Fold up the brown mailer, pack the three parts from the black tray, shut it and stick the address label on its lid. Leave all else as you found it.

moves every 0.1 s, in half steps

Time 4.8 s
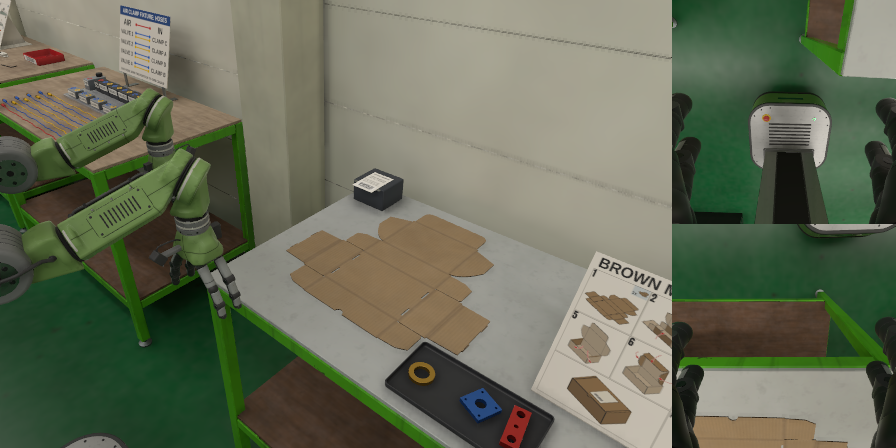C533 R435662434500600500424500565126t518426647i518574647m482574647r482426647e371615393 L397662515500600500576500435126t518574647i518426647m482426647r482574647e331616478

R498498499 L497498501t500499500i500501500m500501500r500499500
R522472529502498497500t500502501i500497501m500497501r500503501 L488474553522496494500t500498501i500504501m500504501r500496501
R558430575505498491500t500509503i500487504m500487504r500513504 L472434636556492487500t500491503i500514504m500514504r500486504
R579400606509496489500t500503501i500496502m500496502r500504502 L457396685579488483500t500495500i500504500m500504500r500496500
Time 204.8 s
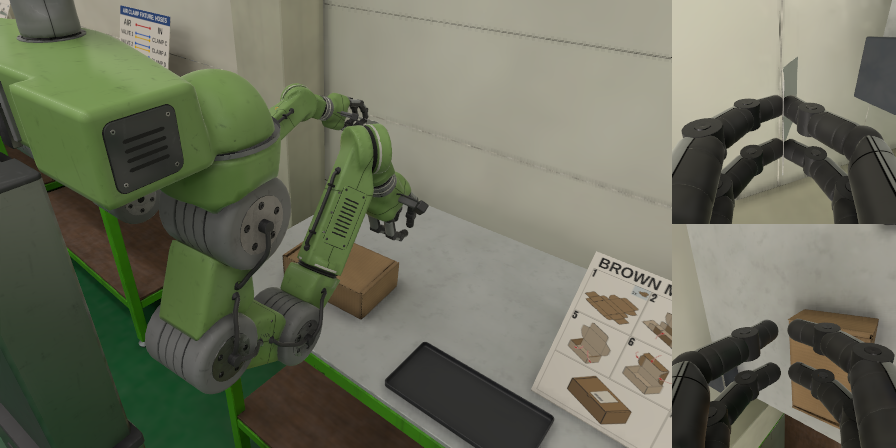C533 R532638457533584543446553435006t518489646i518511646m482511646r482489647e478638385 L516626578562540568474592470000t518504647i518493647m482494646r482505645e429620478

R497454498e501458503 L499454497e503454502
R498454496e502458501 L498454496e502456501
R499458497e502458501 L497456498e502456501
R498462499e502460501 L498460499e502456501
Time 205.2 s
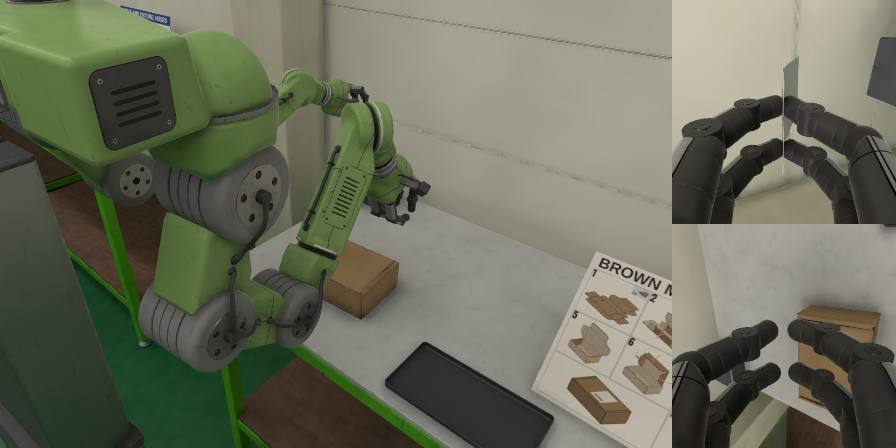C533 R532628457532585542446553435006t518489646i518511646m482511646r482489647e478629385 L516617578562540568474592470000t518504647i518493647m482494646r482505645e429611478

R498468499e500464500 L498466499e502460501
R498476499e498474499 L498476499e502470501
R498486499
R498494499
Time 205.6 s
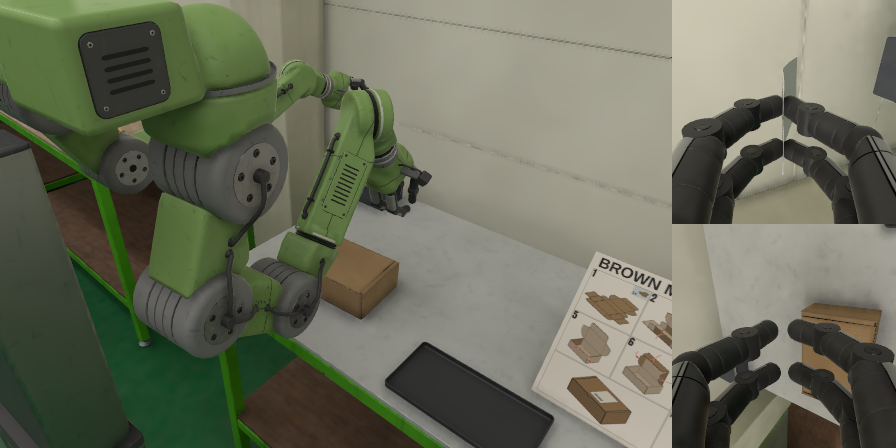C533 R531624457533585542446553435006t518489646i518511646m482511646r482489647e478623384 L516614578562540568473592470000t518504647i518493647m482494646r482505645e429605478

L499496497
hold
hold
R497502498 L497498493
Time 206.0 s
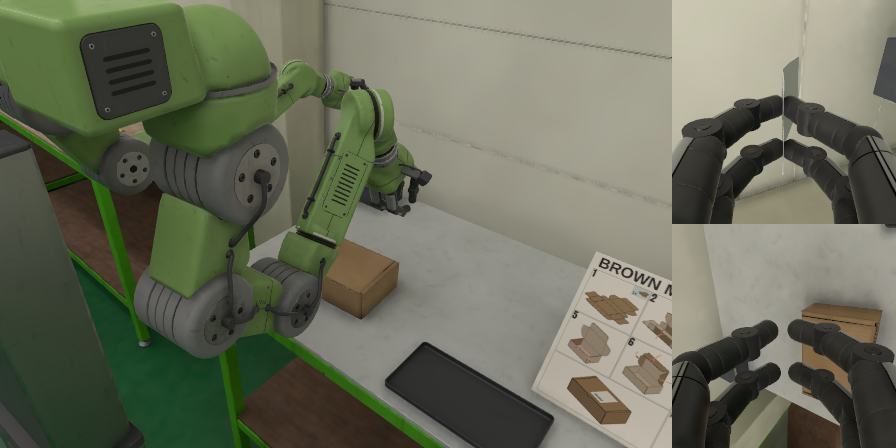C533 R532624457533584542446553435006t518489646i518511646m482511646r482489647e478623384 L516613578562540568474592470000t518504647i518493647m482494646r482505645e429605478

R496520502496500502500 L494508477
R495542508492498505500 L492520457
R493566514488498507500 L489532436500498500500
R491584518486498510500 L489540421
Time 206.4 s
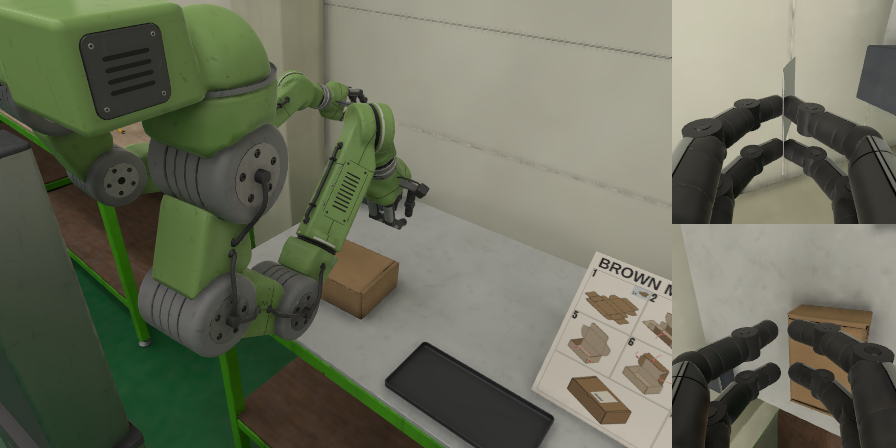C533 R531633459529588538444548432006t518489646i518511646m482511646r482489647e478625385 L515617570561540568474592470000t518504647i518493647m482494646r482505645e426612471

R488592518485498512500 L489544414500498500500
R490590520485500512500 L489544411
R490590520485500509500 L487546413502498501500
R490588520485498509500 L487546413
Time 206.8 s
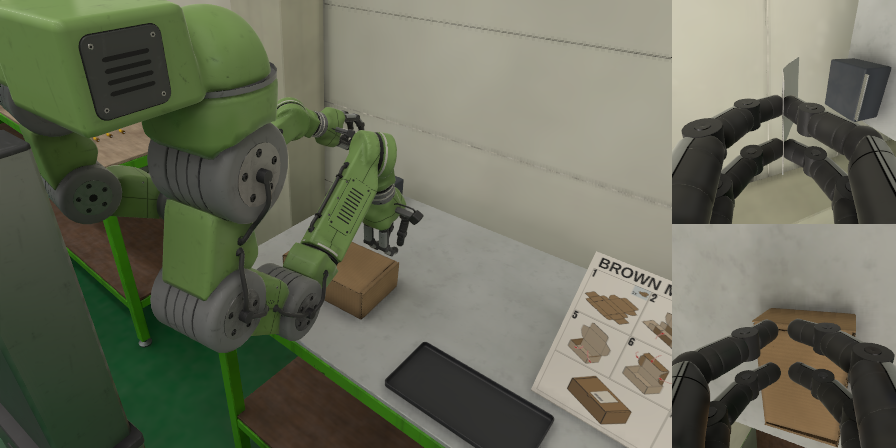C533 R528657464520595525441533426006t518489646i518511646m482511646r482489647e479628387 L512629549560540569474592470000t518504647i518493647m482494646r482505645e420622457

R490574515487498508500 L487546413500498500500
R492554512491498506500 L487546413
R494528506 L489546411500498500500i500519490r500488494
L489546411
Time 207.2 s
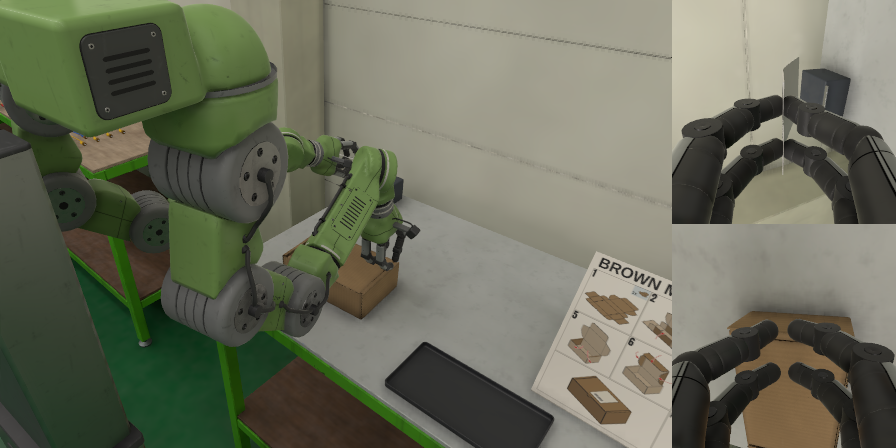C533 R527667466516597520441526424006t518489646i518511646m482511646r482489647e480629390 L509639530559540570474591469000t518504647i518493647m482494646r482505645e411629445

L489546411500498500500
L487546413
L488546416500498500500
L488546416500498500500
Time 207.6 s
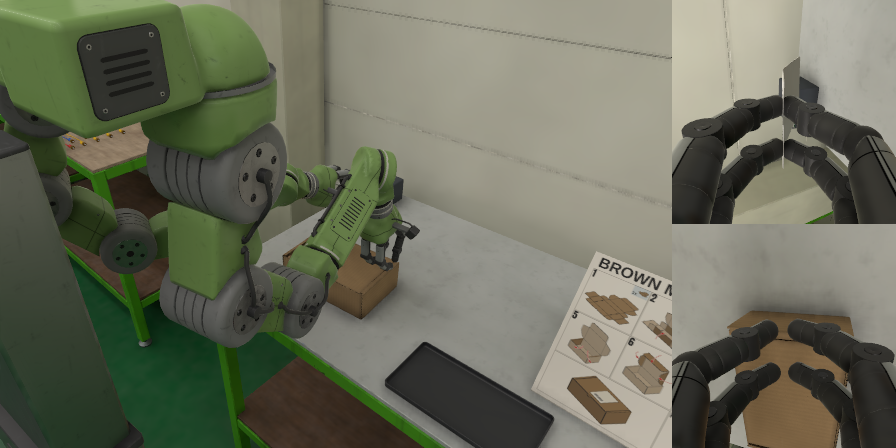C533 R527667466516597521441526424006t518489646i518511646m482511646r482489647e479630390 L506649512558541571474591469000t518504647i518493647m482494646r482506646e402634436

L487546413500498500500
L487544413500498500500
L487544413
L490542417500498500500
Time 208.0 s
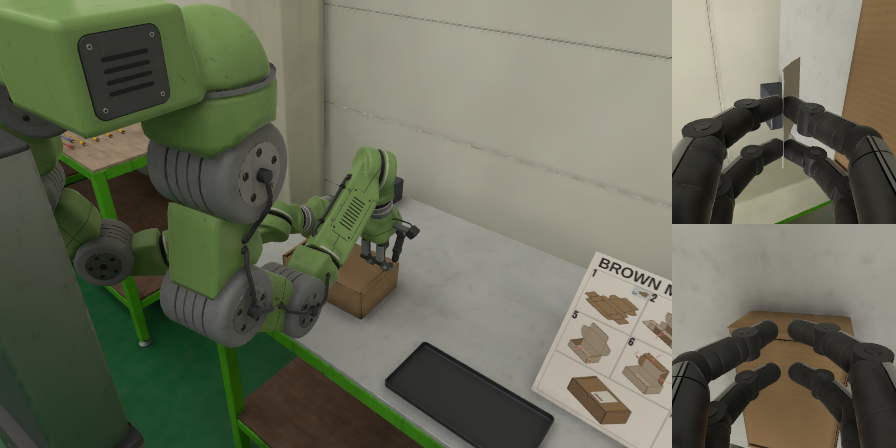C533 R527667466516597521441526424006t518489646i518511646m482511646r482489647e480630390 L504659493557541571475591468000t518504647i518493647m482494646r482506646e394637430

L490538431
L492526450
L494514472
hold
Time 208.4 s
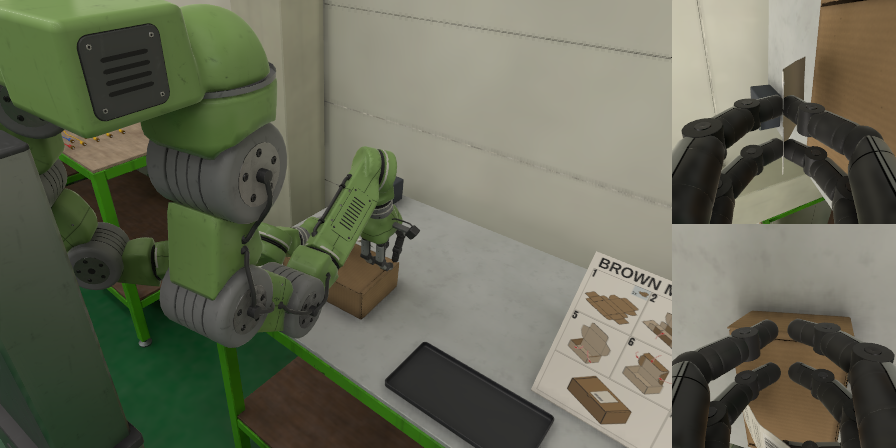C533 R527667466516597521441526424006t518489646i518511646m482511646r482489647e480630390 L502664484556541572475591468000t518504647i518493647m482494646r482506646e391638429

hold
hold
hold
hold
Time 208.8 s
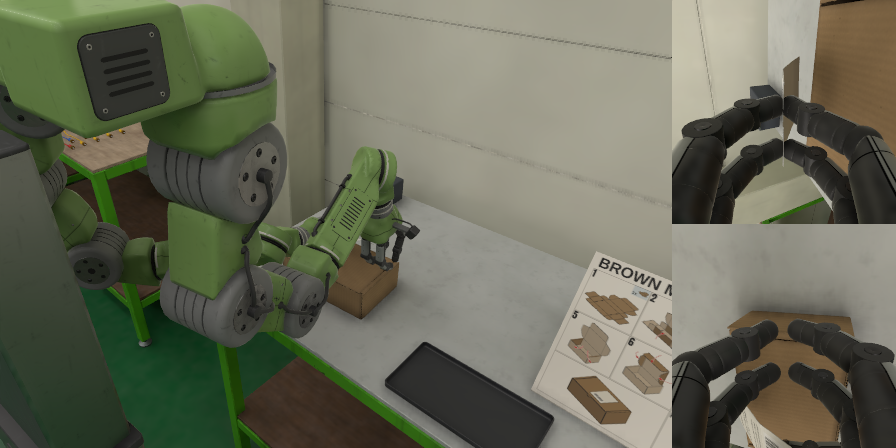C533 R527667466516597521441526424006t518489646i518511646m482511646r482489647e480630390 L502664484556541572475591468000t518504647i518493647m482494646r482506646e390638429

hold
hold
L498522496
R497498501t500502500i500499500m500499500r500501500 L496542495499502502500
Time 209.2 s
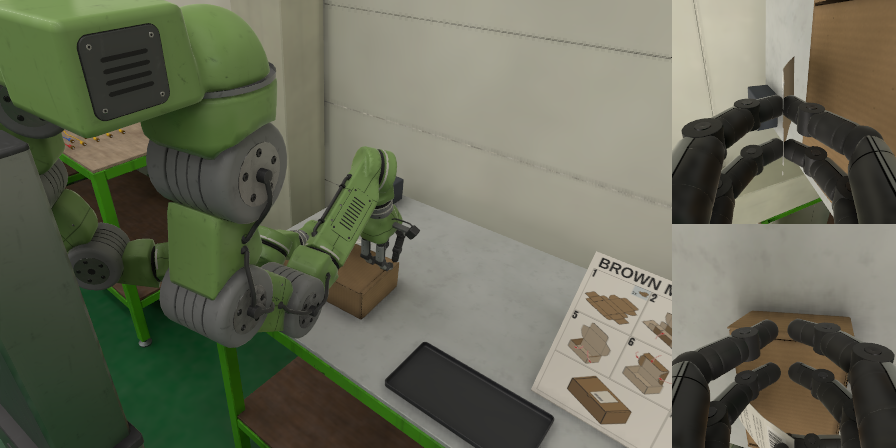C533 R527667466516597521441526424006t518489646i518511646m482511646r482489647e480630390 L502668484556541572474591468000t518504647i518493647m482494646r482506646e390638429

R490500515498500503500t500502499i500495498m500495498r500505498 L494544491495502504500
R483504534494502506500t500501500i500499500m500499500r500501500 L492534490490500508500
R472508554489502510500t500503499i500495498m500495498r500506498 L490530489486500510500
R465510568486500510500t500507498i500490496m500490496r500511496 L489528491482500512500
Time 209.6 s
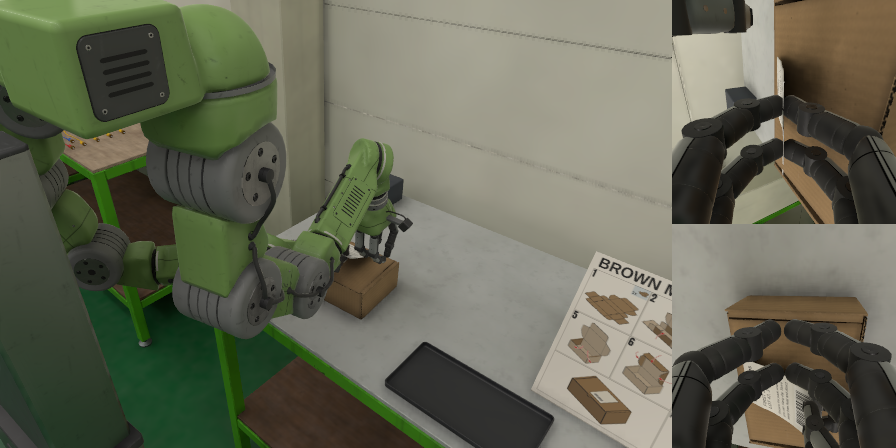C533 R523668475511598514439518423000t518492645i518507645m482507645r482493646e482627397 L501676482554550568469587461000t518504647i518493647m482494646r482506646e391638429

R464510574486500510500t500499500i500499500m500499500r500501500 L489526491476500518500
R465512575486500510500t500498501i500503501m500503501r500497501 L492518490475500520500
R465512572488500511500i500504502 L495510492484500513500
R466516566488500511500m500502501
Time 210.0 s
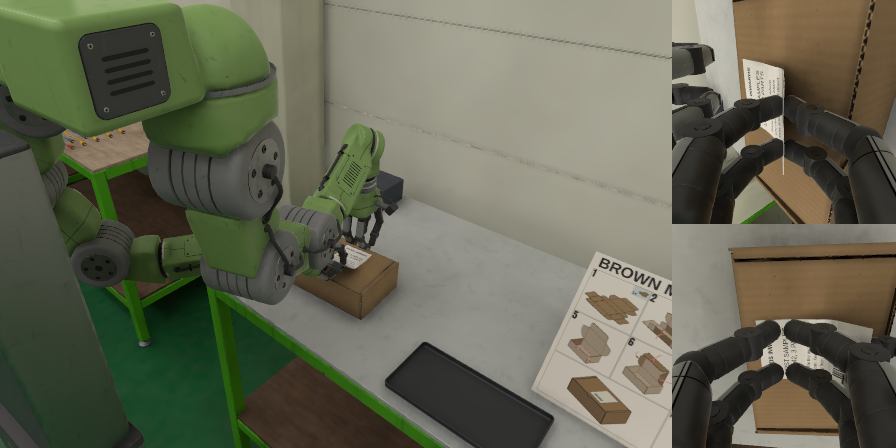C533 R515672491503600503438504422002t518490646i518509646m482509646r482491646e485618415 L499680480547564560460577450000t518504647i518493647m482494646r482506646e393637430

R475532546492500509500
R485548526
R493550510500502500500
R498540499
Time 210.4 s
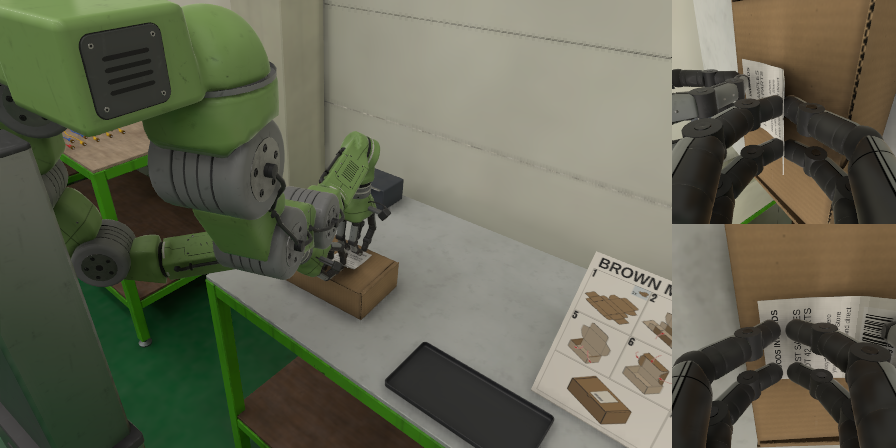C533 R512681497500600499437499422003t518490646i518509647m482510647r482491646e487614424 L499680480547564560460577450000t518504647i518493647m482494646r482506646e393637430

R501530496503500499500
R499522497 Lt500492497i500515493m500511495r500491496
R498522496t500499501 Lt500497499i500505498m500504499r500497499
Lt500501500i500499500m500499500r500501500
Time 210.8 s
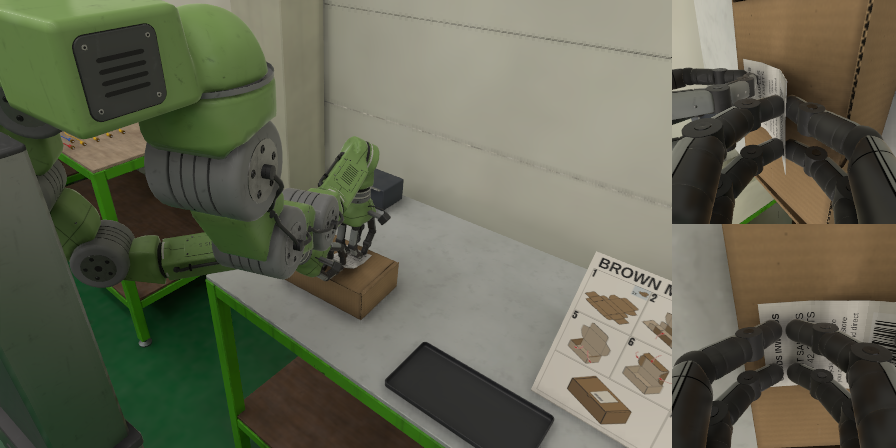C533 R513683497500600501437501422002t519492646i518509646m482510646r482491646e487615424 L499679480547564560460577450000t518505647i518493647m482494647r482506646e394637430

Rr500499501 Lm500499500r500501500
R499520494r500498501 Lt500502500i500498500m500498500r500502500
R499520494t500498502 Lt500502500i500497500m500498500r500502500
Rt500497502 Lt500507500i500494500m500494500r500506500
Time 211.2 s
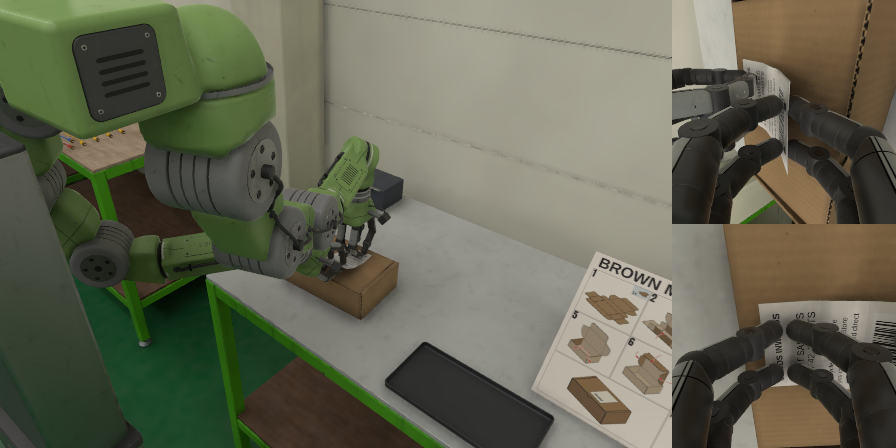C533 R513683497501600501437501422002t519492646i518510646m482510646r482492646e487615424 L499679480547564560460577450001t518508647i518490647m482492647r482508646e394637430

Ri500500501 Lt500513499i500490500m500490500r500513500
Rm500499501r500497502 Lt500513499i500493500r500515500
Rt500496502 Lt500510498i500495500r500513500
Lt500506498r500509500
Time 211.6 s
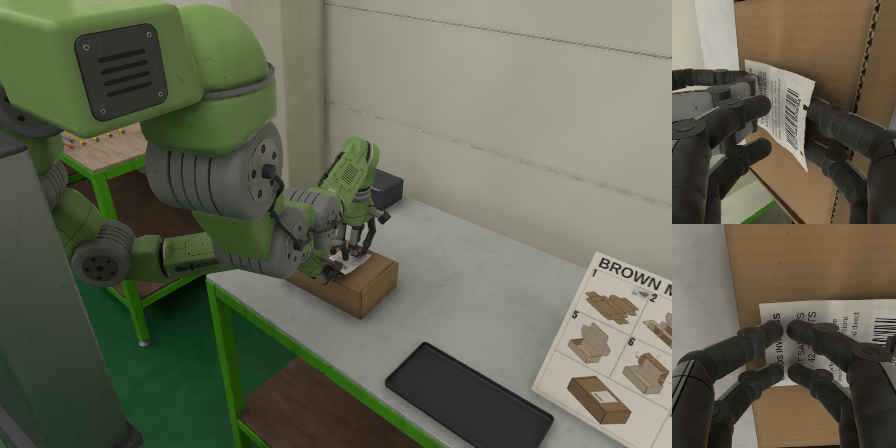C533 R513683497501600501437501422001t519492646i518510647m482510647r482492646e487615424 L500679480547564560460577450021t518520646i518483647m482483647r482521646e394637430

Rt500495502r500496502 Lr500506500
Lt500498499i500506498m500506498r500498499
Lt500492499i500512496m500513496r500489498
Rt500494503 Lt500487497i500518493m500518493r500483495
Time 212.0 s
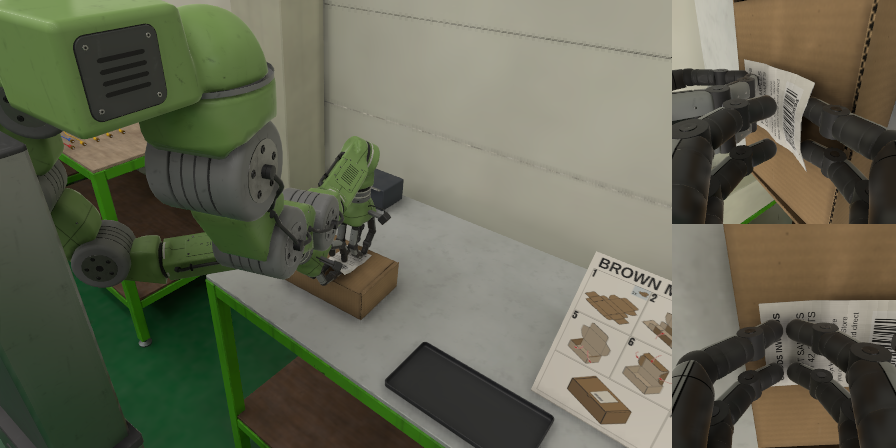C533 R513683497500600501437501422001t519492646i518510647m482510647r482492646e487615424 L499679480547564560460577450012t518517645i518489644m482490645r482517645e394637430

Rr500495502
Rt499494502 Lt500493498i500508497m500508497
Lt500498501i500501501m500501501r500497500
Rt499493502 Lt500501501i500498502m500498502r500500501
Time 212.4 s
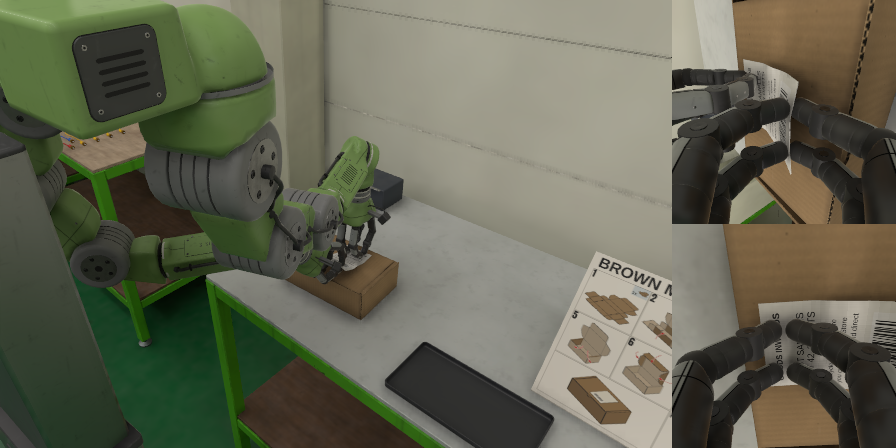C533 R513683497500600501437501422002t518491646i518509647m482509647r482491646e487615424 L499679480547564560460577450000t518511644i518496642m482496642r482511644e394637430

Lt500503501i500497502m500497502r500502501
L498500499t500503501i500496502m500496502r500503501
Rt500494502 L493498493t500500501i500497502m500498502r500502501
Rr500495502 L488498485t500500501m500498502r500502501
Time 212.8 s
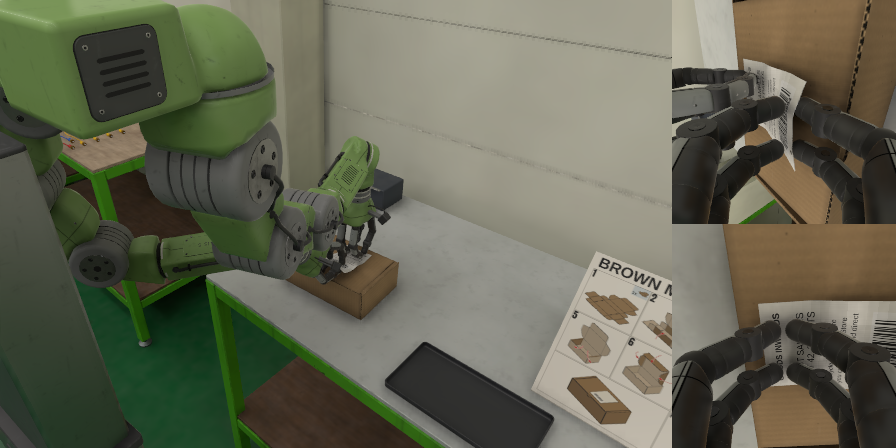C533 R513683497500600501437501422003t518491646i518509647m482509647r482491646e487615424 L499679479548564560460577450005t518514646i518492645m482493645r482513646e393637430

L483498479i500498501
Rt500494503 L479496474t500499500i500500501
Rr500494502 L476494470
Rt500496502m500499500 L478496471r500500499
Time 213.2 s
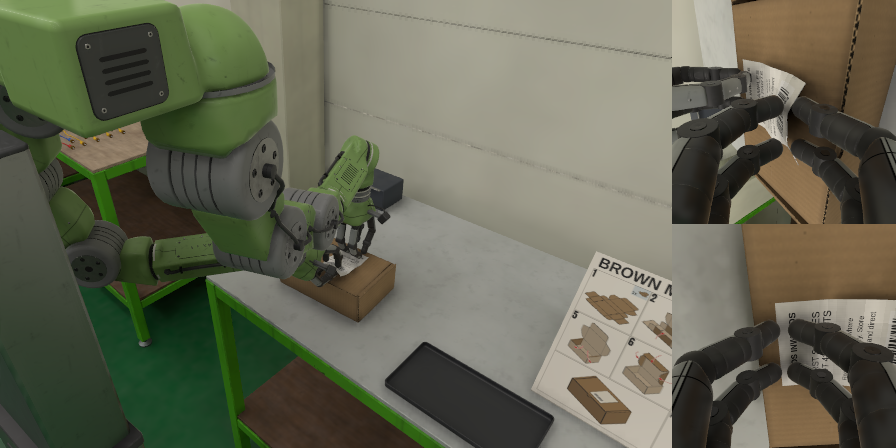C533 R512682497500600500437500422005t518490647i518511647m482510647r482490647e487615424 L496679476548564560460577450005t518513647i518492646m482492646r482514647e390637429

Ri500498500r500496501 L483498479m500501500
Li500501500r500499500
Rt501495502 Lt501502500i500494500m500494500r500501500
Rm500501500 Lt500506500i500490500m500490500r500505500
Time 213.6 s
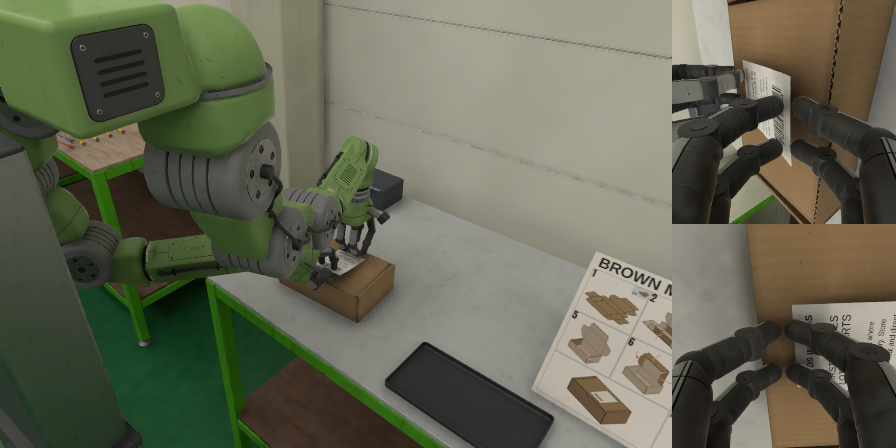C533 R512683497501600501437501422002t518491646i518508646m482509647r482490646e487615424 L494678473548564560460577450007t518513646i518490646m482490646r482513646e388637429

Rr500496502 Lt500505500r500506500
L502500501r500506500
L503500502r500504500
Ri500501500r500496502 L503502502
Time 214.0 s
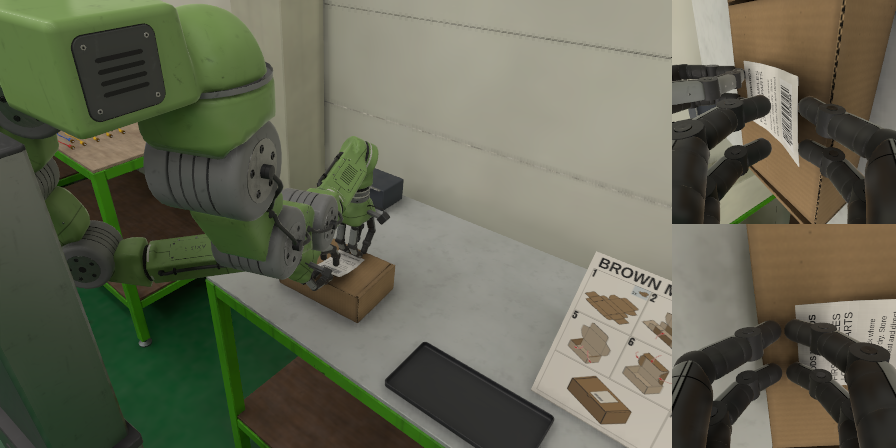C533 R512683497501600501437502422002t518491646i518509646m482509646r482490646e486615424 L494678474547564560460577450019t518518646i518482646m482483646r482520646e388636429

hold
Ri500502501 L502502501r500500501
hold
Rt501494503
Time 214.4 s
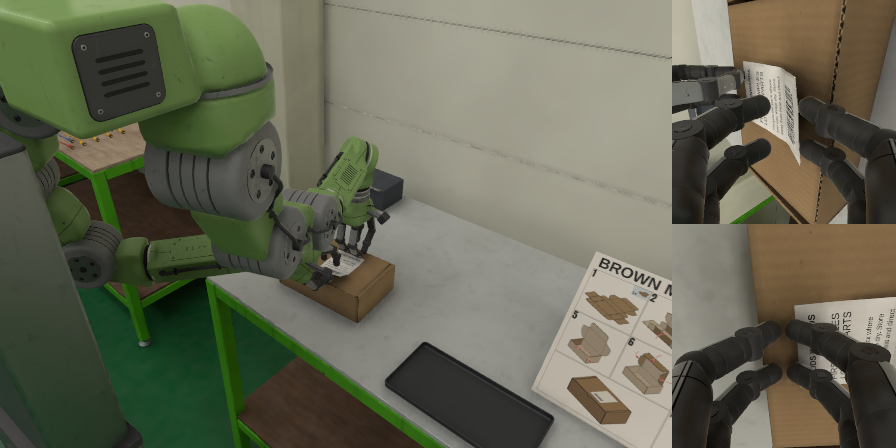C533 R512683497501600501437502422002t518491646i518509646m482509646r482491646e487615424 L494679474547564560460577450019t518518646i518482646m482483646r482520647e388637429

Ri500502501 Lr500499500
Lr500498500
R501524491r500496503
R501530491
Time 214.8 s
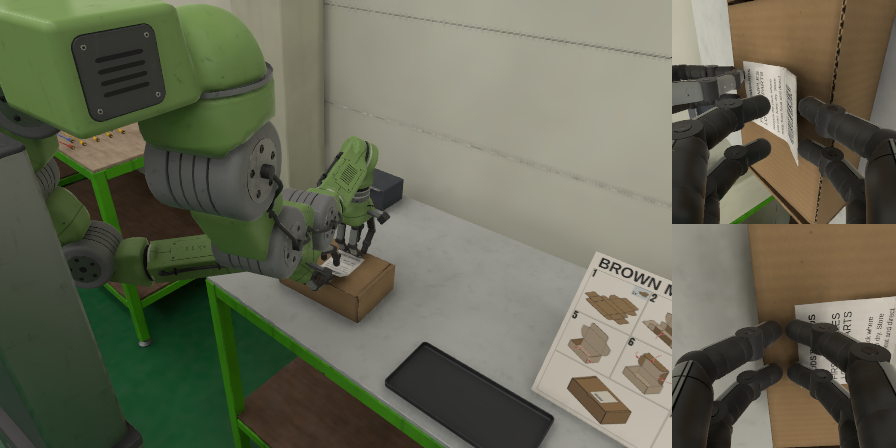C533 R512683497501600501438502422002t518491646i518509646m482510646r482491646e487615424 L494679474547564560460577450019t518518646i518482646m482483646r482519647e388637429

R501534491t501493503i500502501 L499500497r500498499
Ri500502501 L495500492
Rt501492503r500495503 L492502490
L492502490
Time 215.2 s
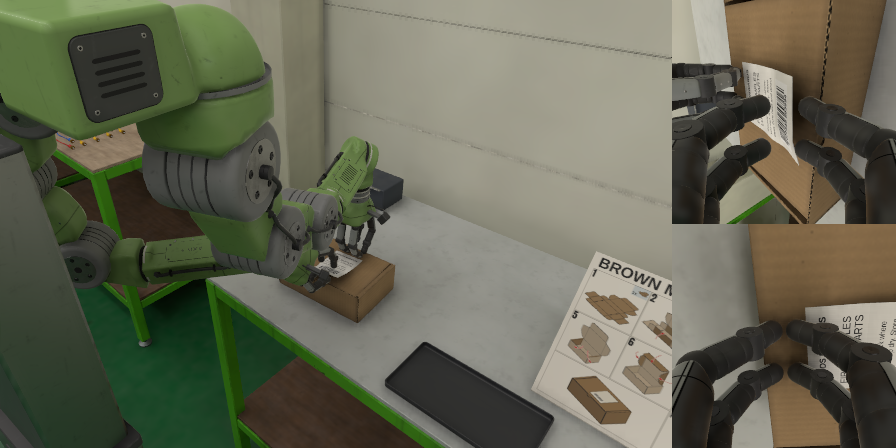C533 R513683497501600502437502422002t518492646i518510646m482510646r482491646e487615424 L493679472547564560460577450019t518518646i518482646m482483646r482517646e387636429

Rr500494502 L495500490
Rt501491503 L493502488r500501500
Rm500500501r500494503 L495502492
Rm500500501r500494503 L499502497
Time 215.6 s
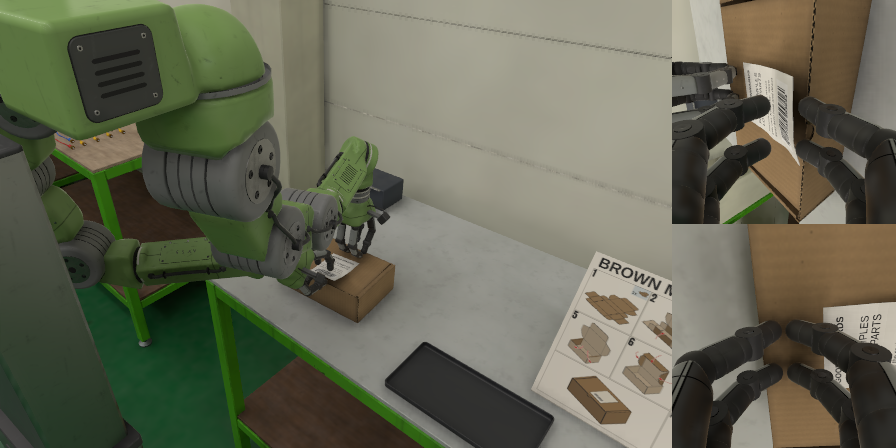C533 R513683497501600502438502422002t518491646i518509646m482510646r482491646e487615424 L491678469547564560460577450019t518518646i518482646m482483646r482518646e385636429

Rm500500501r500494503
Rt501491504
hold
Lr500501500
Ri500503502 Lr500501500
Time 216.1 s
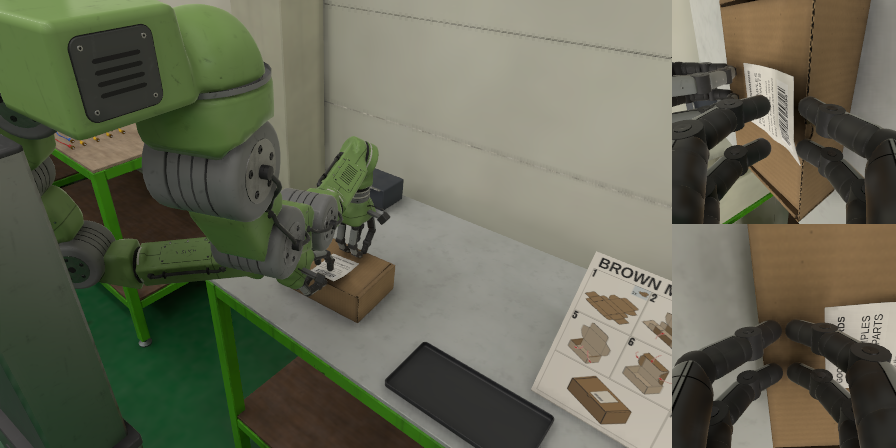C533 R513683497501600502438502422002t519491646i518509646m482510647r482491646e487615424 L491679469547564560460577450019t518518646i518482646m482483646r482518646e385636429

Rr500493503 L504502505r500501501
Lr500500501
hold
L503504502
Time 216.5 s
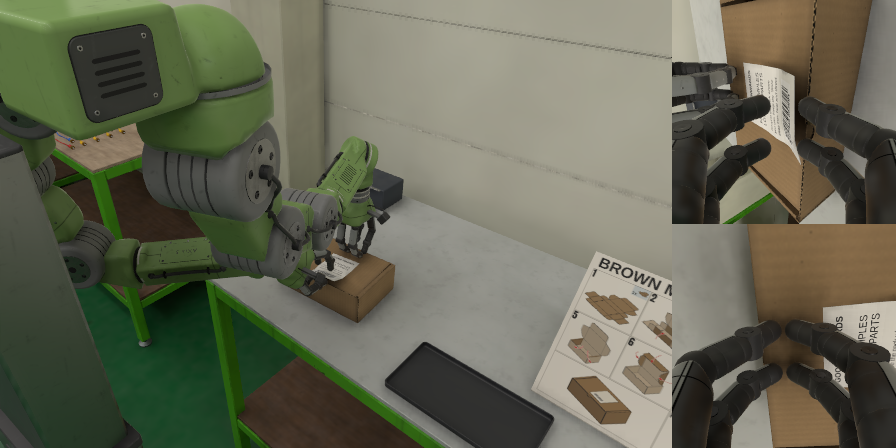C533 R513683497501600502438502422002t519491646i518509647m482509647r482491646e487615424 L491679469547564560460577450019t518518646i518482646m482483646r482519647e385636429

hold
L503502502
hold
R499532490i500504502
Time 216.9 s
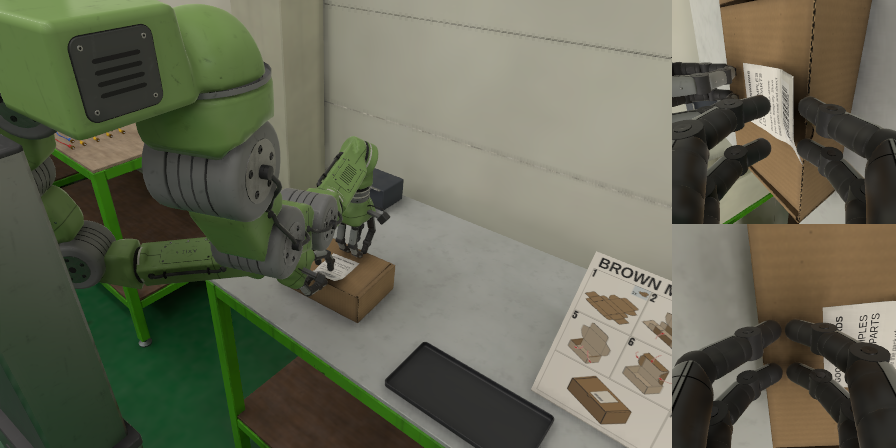C533 R513683497501600502438502422002t519491646i518509647m482509647r482491646e487615424 L491679469547564560460577450019t518518646i518482646m482483646r482518647e385636429

R499516490 Lr500499499
R499498490t500492503
R498482492
R495470490499498502500t500497501i500499499r500497501
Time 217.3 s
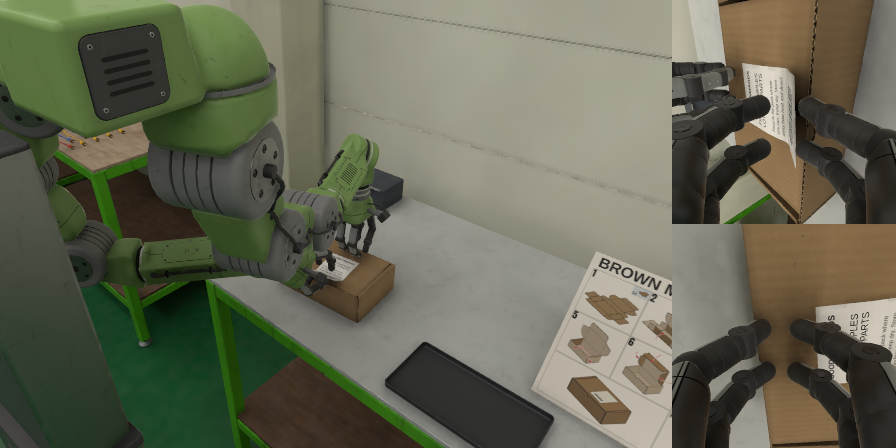C533 R512680497500600500438500422013t519483649i518512648m482510647r482485649e486615423 L491679470547565560460576450019t518518646i518482646m482483646r482517646e385636429

R485470483500496500500t500504498i500498498m500500499r500503498 L502498501
R476482478500496500500t500506497i500497498r500505497 L506498506
R482494484t500506498r500505498 L508498510
L508500510r500501501
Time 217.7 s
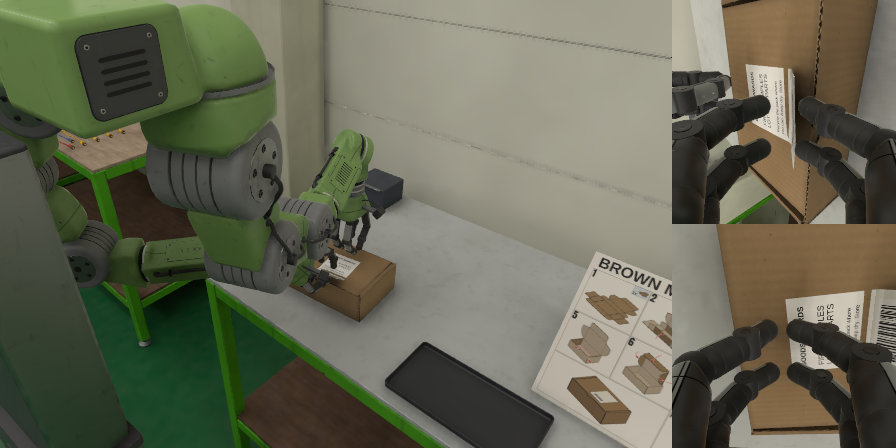C533 R509677493500600501439501421004t519489647i518510646m482510646r482489647e484616420 L493679472547564560460577450019t518518646i518482646m482483646r482517646e386636429

Rr500502500 L508500513r500502501
L508500513
L508498510
L506498509
